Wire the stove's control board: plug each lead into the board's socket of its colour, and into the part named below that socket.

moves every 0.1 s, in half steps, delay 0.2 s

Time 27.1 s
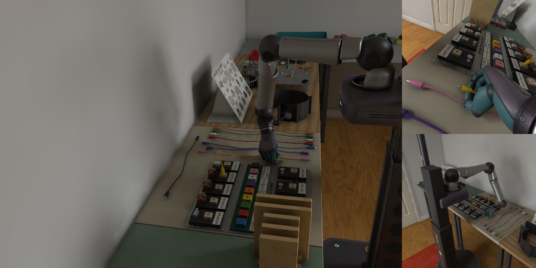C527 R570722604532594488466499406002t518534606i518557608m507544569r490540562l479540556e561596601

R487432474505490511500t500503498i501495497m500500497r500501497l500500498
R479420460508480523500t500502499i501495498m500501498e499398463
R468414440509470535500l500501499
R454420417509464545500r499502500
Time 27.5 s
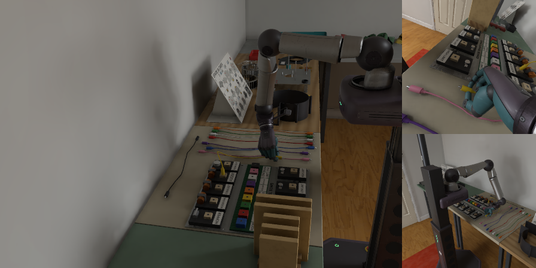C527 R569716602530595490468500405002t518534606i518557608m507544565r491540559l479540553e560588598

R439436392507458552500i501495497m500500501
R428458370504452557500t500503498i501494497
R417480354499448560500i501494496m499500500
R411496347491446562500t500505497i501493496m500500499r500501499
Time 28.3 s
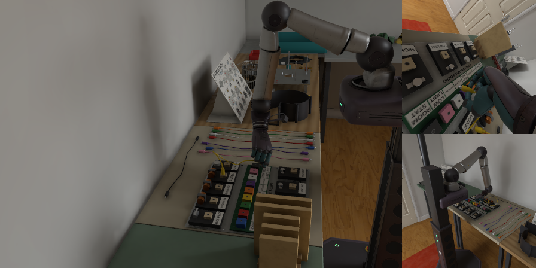C527 R544700563472596492520498402002t518534606i518557608m506544564r490543557l478541552e561564583

R440516404466454544500
R451522422469462533500e481586505
R464528439477474522500t500505497i501492496
R477526460486484512500t500503498i500495497m500500499
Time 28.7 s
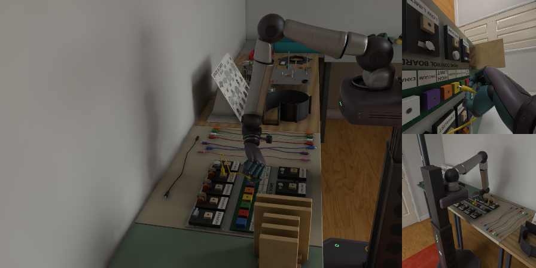C527 R530702541451579463551492414002t518534606i519557608m506545563r490543556l478541551e558575583

R489518480t500502499i500495498m500499500
Rm500499501r500499501l500500501
R502500500m500499502
hold
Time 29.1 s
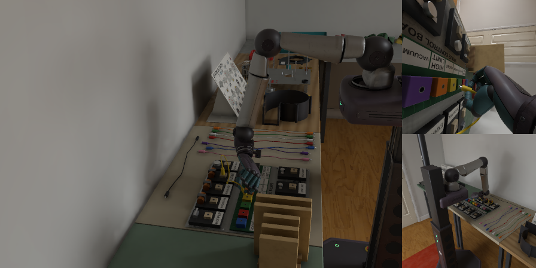C527 R524706531449569449563489423002t518534606i518557609m506545563r490543556l478541551e555586582

hold
hold
hold
R503498503
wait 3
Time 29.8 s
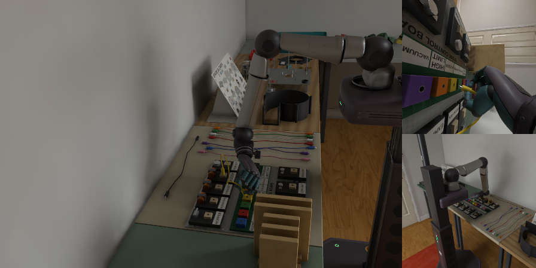C527 R524706531449569449563489423002t518533607i518557609m506544564r490542557l478541552e555587582

R505502505
R509506510
R509512512
R511516510
R510512508
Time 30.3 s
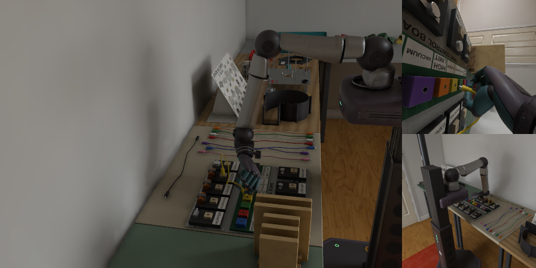C527 R525707532449569449563489423002t518533607i518557609m506544564r490542557l478541552e555587582

R510504508
R515500511
R519502512t500503498i501494496
R517502510t500504498i501493496m500500499l501500500
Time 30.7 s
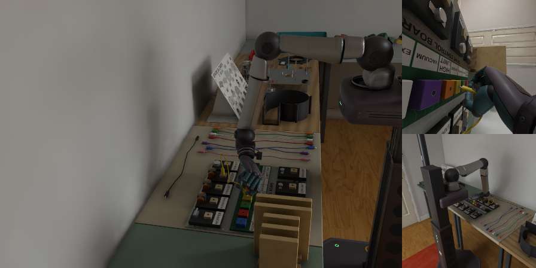C527 R526709533449569449563489423002t517534606i518557609m506544564r490542557l478541552e555589583

R510502508i502492496m500501499r500501499
Rt502506497i502491496l500500499
Rt502507496i502490495
Rt502508496m500500499
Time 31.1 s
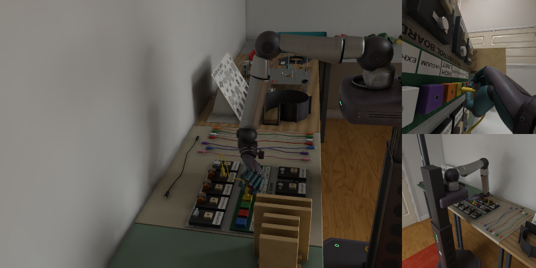C527 R528709535449569449563489423002t517534606i519557609m506545564r490543557l478541552e556588585

Rt502511495i502488493m500499500l501500500
Rt503519489i504481487m500499501r500499501l501500501
Rt504526482i506474479m500500501
R503502503t505527481
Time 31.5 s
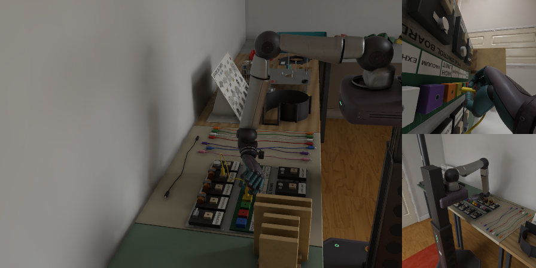C527 R528709535449569449563489423002t517534606i518557609m506545563r490543556l478541551e556588585

R503504503m500501499r500501499
R503512503l500500499
R502520501i507473478
R505524503499500504500
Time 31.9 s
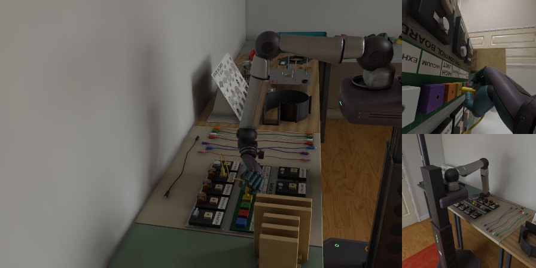C527 R528709535449569449563489423002t517534606i518557609m506545563r490543557l478541552e556588585

R505524503497500505500
R505520503502500500500
R502514501506500492500
R502512501507500494500
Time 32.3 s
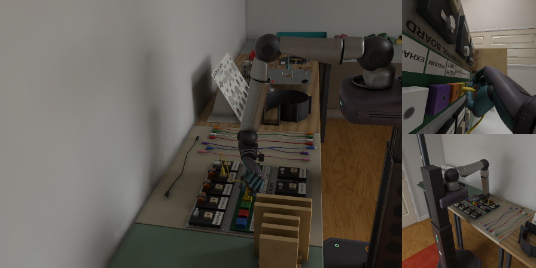C527 R528711535448567448563489423001t516535606i518558609m506545563r490543556l478541551e556591585

R502512501502500500500
R504508501499500502500
R504504501
R502502501
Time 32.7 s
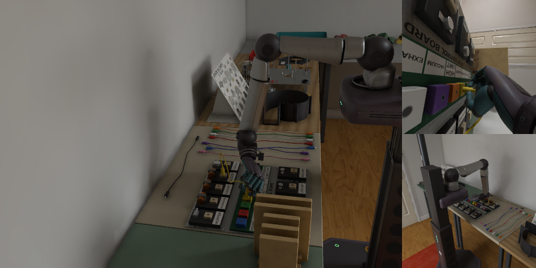C527 R528711535449569449563489423001t515535606i518558609m506545563r490543556l478541551e555590584

R502500501
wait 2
Rt506526482
Rt505519489i505479485m500499502r500499502l500499501
Rt503505497i502495494m500500506r500499503l501498506
R503502503t502494500i500507498m500498509r500498508l501498505
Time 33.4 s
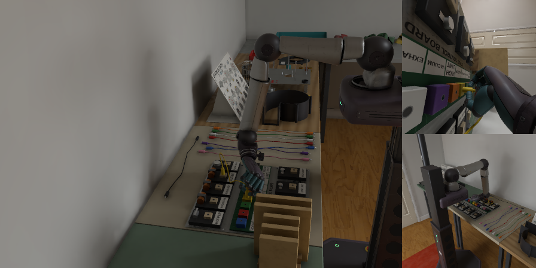C527 R528711535449569449563490423001t516535606i518558609m506545563r490543556l478541551e555590584

Rt501491501i499510498m500499509r500498508
Rt501490502i498510500m500500506r500498507l500500502
Rt500495501i499505501m500500503r500499505l500500502
R501500498t500499500m500500503r499500504
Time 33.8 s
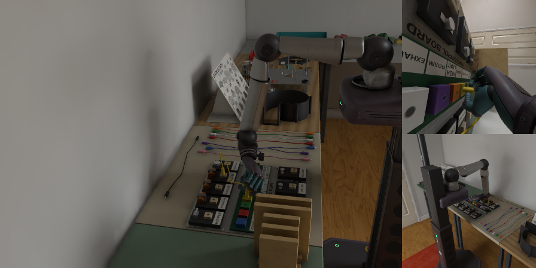C527 R529711535449569449563489423010t517529606i518565607m506543572r490541564l479539556e555591585

R501496498t500501499i500499500m500500503l500500502
R507480504t500501499
R513458511500502500500m499501503l500500502
R522434521505506495500m500500501
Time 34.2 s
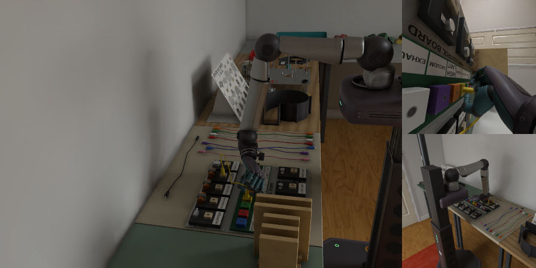C527 R529711536449569449563489423014t517526607i517567608m506543574r490540568l478539558e556590585

R530418529510510489500m500500499r500500498
R537406540514516484500l501500500
R544398551517520479500e541370498
R555392571522526472500
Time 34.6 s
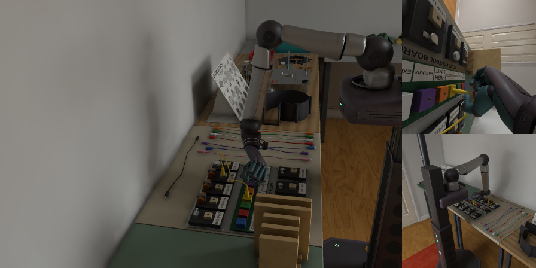C527 R533700539450573453559490420013t517527606i517567608m506543575r489540568l478539560e557579586

R566392588523528467500
R580408610522532464500
R588430626521532462500
R594458641520534458500
